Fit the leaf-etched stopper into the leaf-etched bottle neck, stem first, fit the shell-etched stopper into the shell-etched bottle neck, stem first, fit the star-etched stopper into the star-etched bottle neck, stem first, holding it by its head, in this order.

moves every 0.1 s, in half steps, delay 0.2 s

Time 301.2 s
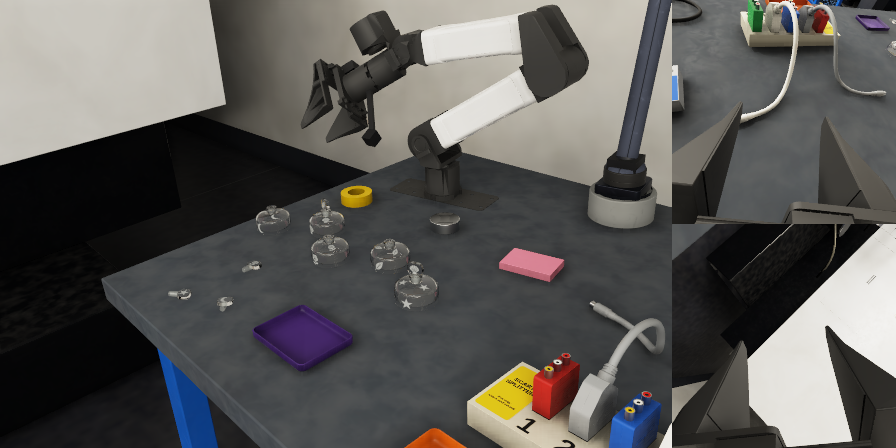C525 R480596554419551529442441444075 L623596380409538481477493597075

hold
R499500498503496501500 L501490497497500499500
R498498494506490504496 L502476495493500498500
R498502488508482503500 L502460495492500497500
R495506481510472503495 L501442497
R493500475514460503500 L501426497
R489484472523448508494 L503414501
R490478463525436510500 L498410511500502500500
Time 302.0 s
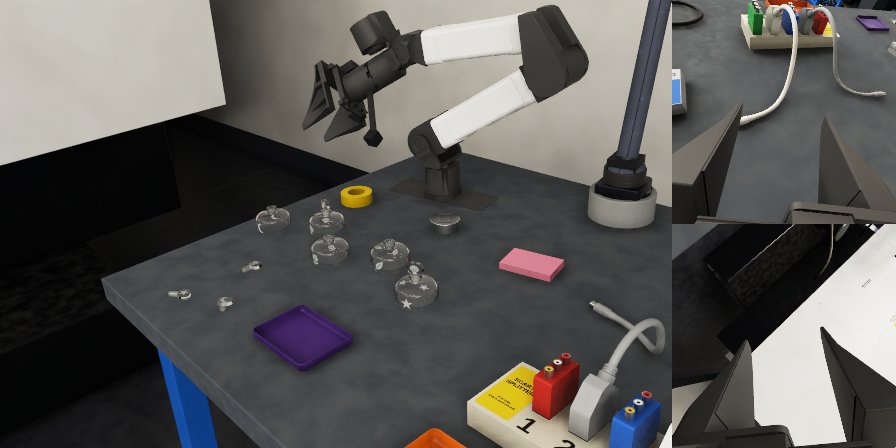C525 R480596553417550526446442439066 L623593380410539480477497597075

R494484451526424507493 L490410523501506497495
R495486438528414506500 L478418536500512494500
R494482429531406509494 L464428546496520489492
R496482424532402511500 L448452561489530483500
R498482423533400513493 L432480573482540477492
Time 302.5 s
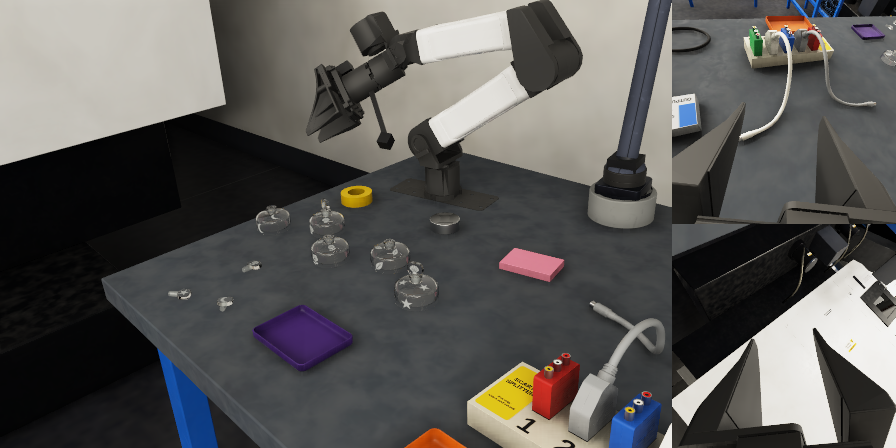C525 R479596548412548506466448422053 L622580380410539480478500598070

R500482423533398513500 L417504584475548473500
R502482422534398515494 L404520591469554469492
R503484424534398515500 L394530592460556468500
R505488425532400516494 L390536587458556469492
R508492431533402513500 L388528577451552474500
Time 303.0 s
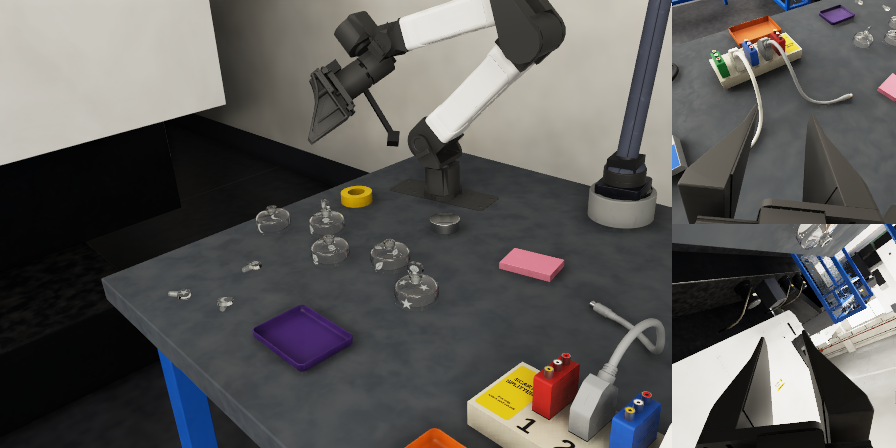C525 R478594537418547466517463409034 L608574396412548500508516598047

R510496436535404512496 L383514564445546479492
R514498441536406510500 L379518558444542483500
R516496442534406510500 L374536557448540482492
R517494444534406510500 L370548559446538482500
R520496447534408510497 L367554562442538488492
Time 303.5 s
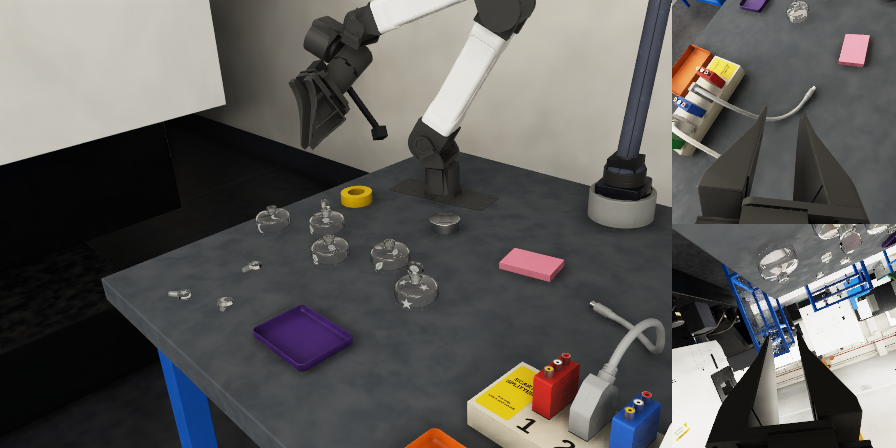C525 R478594527440552440559479422024 L590576414422560520547535581031

R522500451534408510500 L364548565434540495500
R523502455535408508500 L357528568430540508494
R522504457535408508500 L348512567430540518500
R520502458535408508500 L341506570434540523500
R519502460535408508500 L339506573437540526500
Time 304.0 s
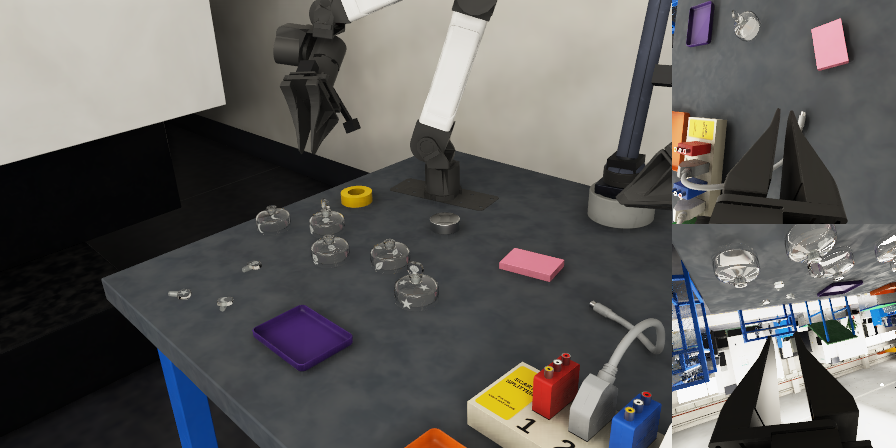C525 R479593517472560425592493460021 L571587433438574527575546548009

R518502463535410508500 L339506577439540530497
R516506468535416508500 L340506581440542534500
R515512473533422507500 L344508584443542537495
R513518478528432506500 L344510586447542540500
R511522483526442505500 L350514588449542541500
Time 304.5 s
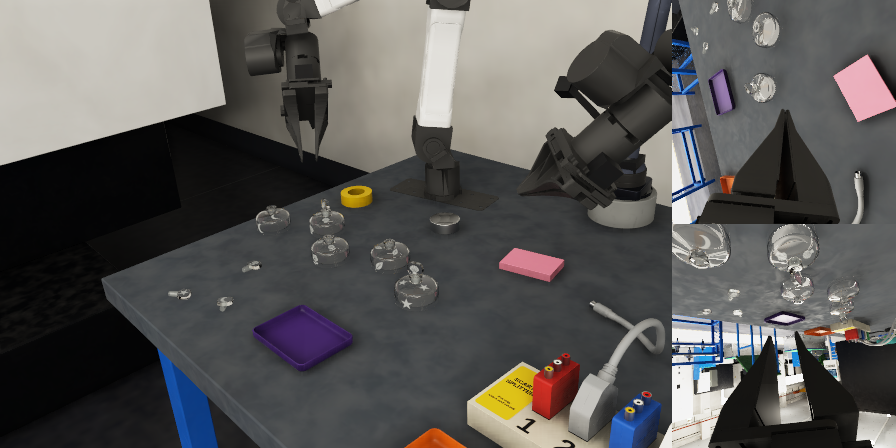C525 R481593507507572431599501510021 L547591450439576521579561508001

R508530488521454505500 L353516591452542542500
R503540492517464506500 L354520595457542544500
R500542496 L355520597460542547500
R497540499508484505500 L356518599463542549500
R498538501 L364518602469542548500
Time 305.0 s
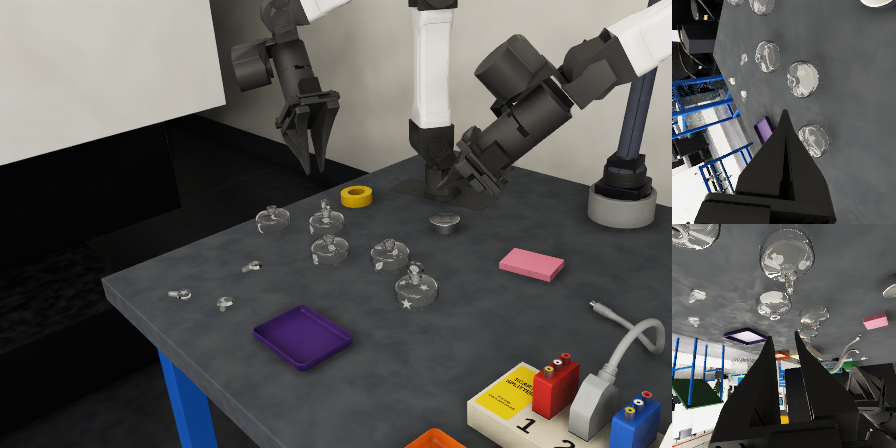C525 R483597502525580446591500542021 L524595466431569519564572471000

L375516608474544549500
L390520605478542547500
L406524594482538541500
L421528580485532534500
L437526565489524526500
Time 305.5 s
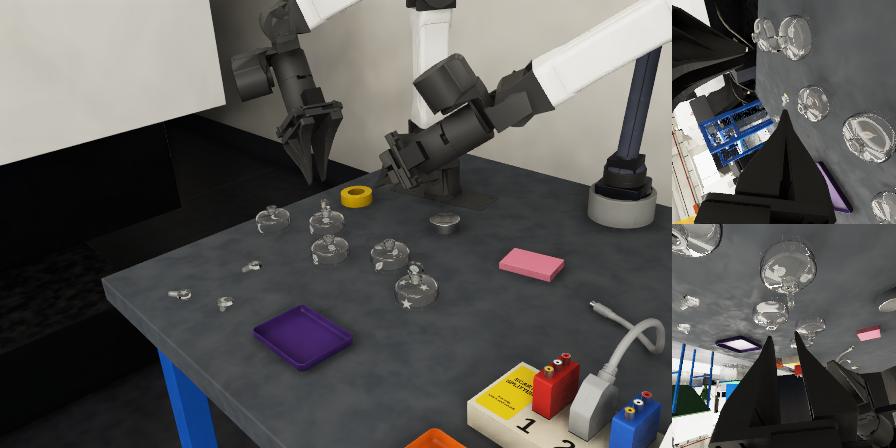C525 R483600502526582449589501546021 L502600484422556527537577448000

L452520547491516521500
L463516531493508516500
L474510521
L480504514495502510500
hold
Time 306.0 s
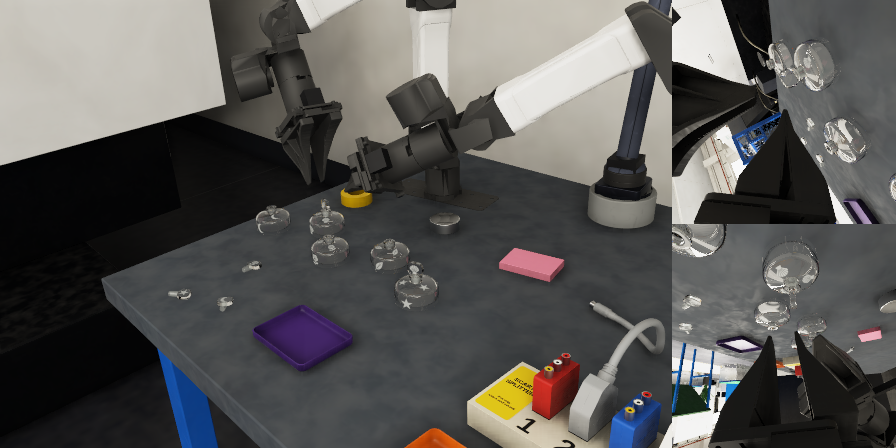C525 R483600502525582449589501546021 L492605493418548532521576439000

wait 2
R503516501 L487506511
R503520501 L487508511498502505500
R504526500505498496500 L489520511496502500500
R509532501507500495500 L492534512496502495500
R511538500508500493500 L493546516495504491500
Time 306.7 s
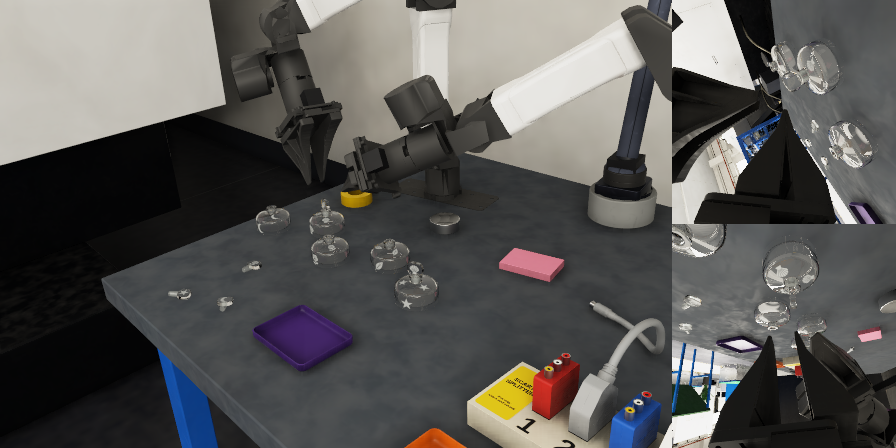C525 R483600502525582449589501546021 L491605494418547532519576438000

R513542499 L497556520494508490500
R513546501508502493500 L495566521493508488500
R513550501509502495500 L495570521493510488500
R512550504509502495500 L493572522
R510548505507502495493 L495570521494510490500
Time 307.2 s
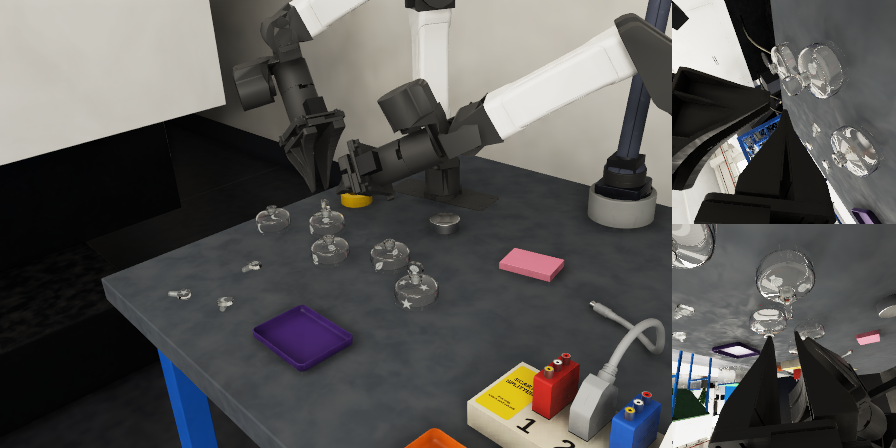C525 R485604502527582450589499546021 L489607495418547533519576438000

R506542504507502497500 L497568520494508490500
R504536505506502498494 L501564519493508488500
R501528504506502498494 L508566516492508486500
R501522504506500498497 L514566514492506484500
R501520504506500498500 L523574510491506482500
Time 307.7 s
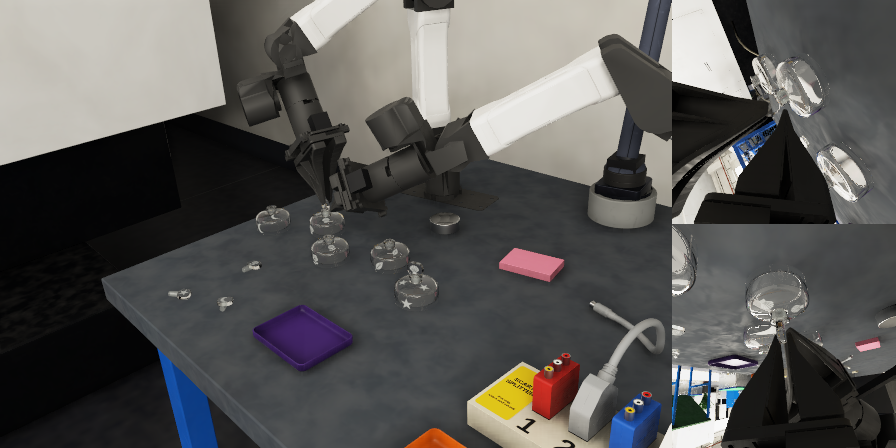C525 R487610502529582451589496545008 L486615496420551533520574436000

L530582506492506479500
L534590504491506478500
R503518503506500498497 L536594503491506476500
L536594503
L536594503
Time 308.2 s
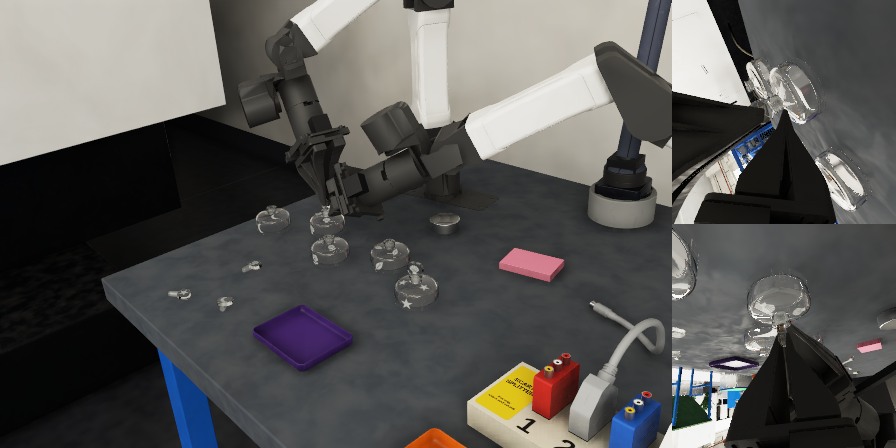C525 R486610502528583451589496545005 L485617497421552533521573435000

R503518503506500498504
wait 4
L557634497484506465500
L580676491479506452500
L602714480474506439500
L625752469469506426500
L653786458464506413500
L682820449459506400500
L708850439454506387500
R503514503504500499500 L735878431450506376500
R504496494497502499500 L765904419446508365500
R502478484489506500500 L796928405439508352500
R502468478485512501500 L827952393434508341500
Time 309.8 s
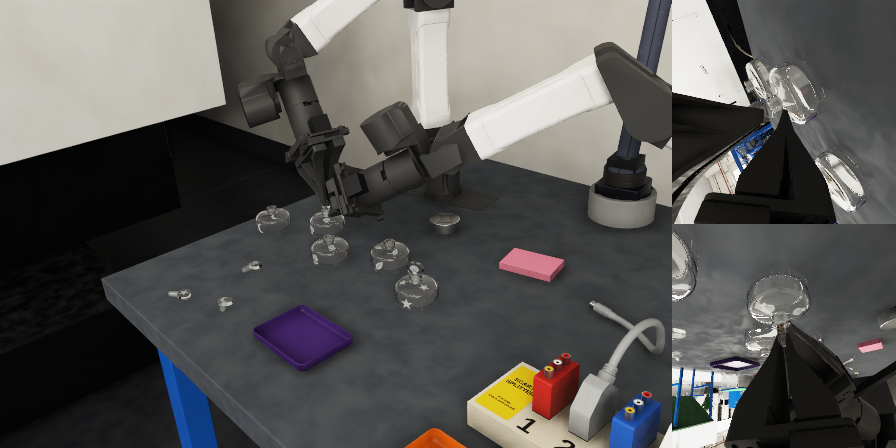C525 R486610502528583451590496544005 L486619496422555531522571433000

R498460473481516501500 L855972382430510330500
R500500500500500500500 L500498500500500500500
hold
hold
hold
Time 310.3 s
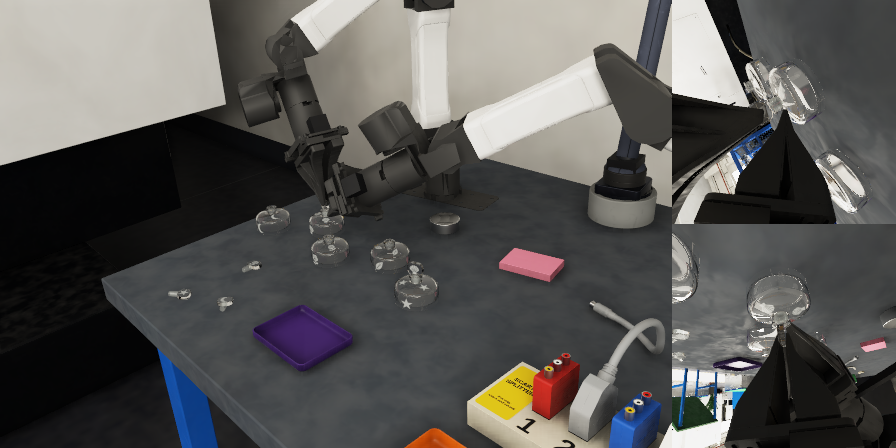C525 R486610502527583451591495542005 L487621496423556531524570433000

hold
L512560493491500487500
L540620482484500470500
L564664471478500455500
L584702461472500444500
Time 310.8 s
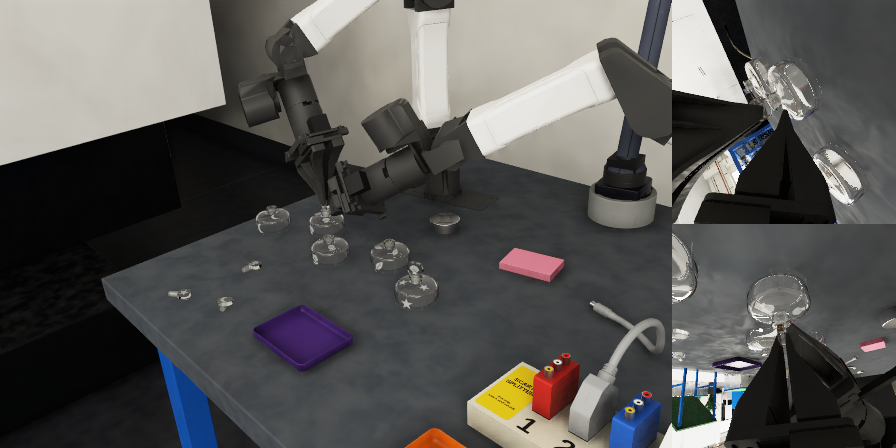C525 R486610502527583451590495542005 L486617496422554532523571433000

L610740451467500431500
L638778442462502418500
L667814433457502405500
L698846424452502392500
L726874413447502379500
R503496497497498499500 L757900399442504366500
R505478485489496500500 L788924386435504354500
R508460476483494500500 L822948374431506342500
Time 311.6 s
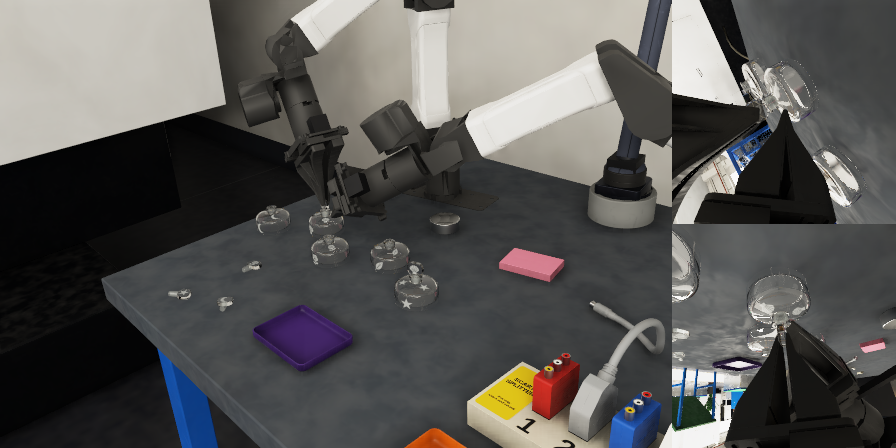C525 R486610502527583451590496543005 L487619495424557530524569432000

R509454473480490499500 L859966364426506329500
R500500500500500500500 L498488501501500502500
hold
hold
hold
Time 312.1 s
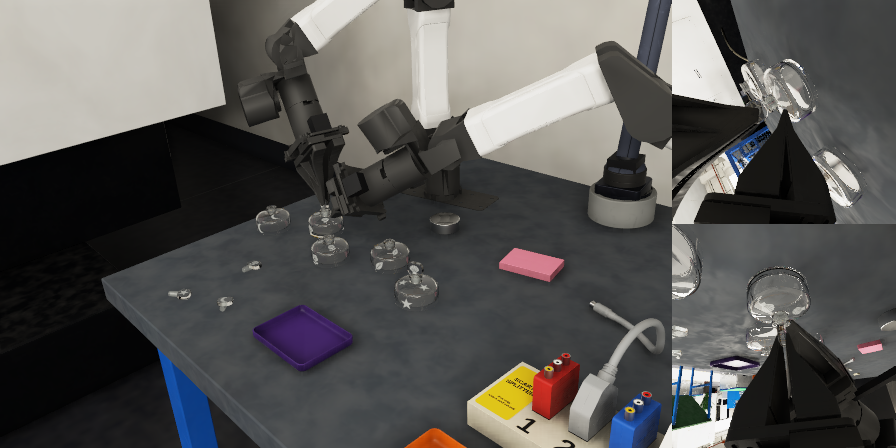C525 R486610502528583451589497545005 L488621495425559530526568431000

hold
L475458503
L492460495
L496452495502500506500
L497438497503502507500
L492416497506502515500
L487392499509502522500
L480374499513500527500
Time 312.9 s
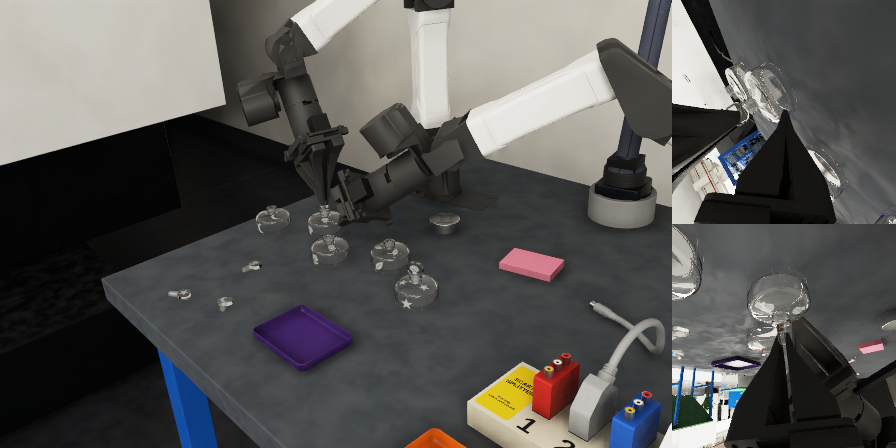C525 R486610502527583451590496544005 L489620494426560530527568432000

L478374500514500531500
L476422499515500527500
L478480500511500517500
L478498509509500513500
L479496519509502512500
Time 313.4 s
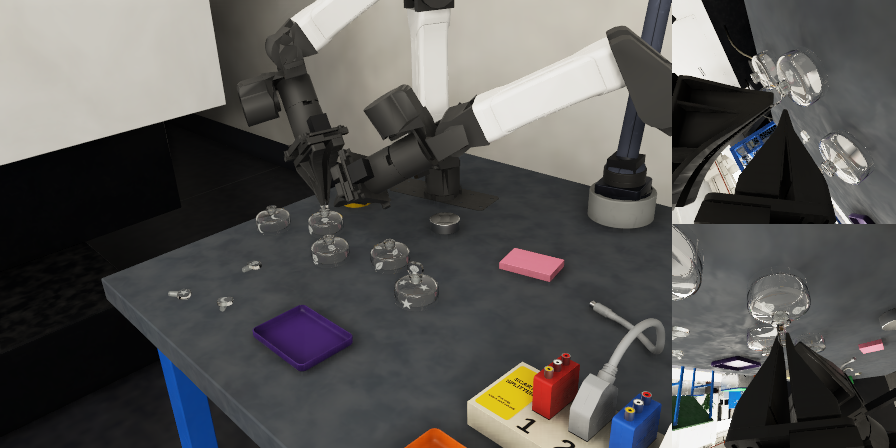C525 R486610502527583451590496544005 L487610494421553532521572434000

L482502515505500507500
L487518511503498501500
L489524504501496497500
hold
L494524500
